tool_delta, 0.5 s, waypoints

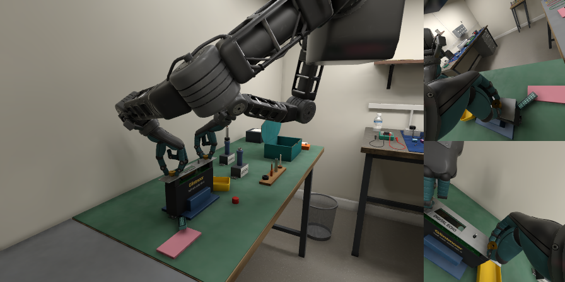R -25 277 890, 0 100 0, -88 0 48, 15, tips 16 30 124, 23 61 125, 6 60 125, -10 40 63. L -125 278 732, 0 100 0, -99 0 -11, 15, tips 14 -31 124, 24 -62 125, 6 -61 124, -10 -40 62. Base. Camera 432, 0 24 97, 100 1 0

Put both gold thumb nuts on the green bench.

R502499501500500379485t501517495i499493498m499490496r500501495 L501500500500500376486t502480493i498511497m500508497r500499495 B500500500
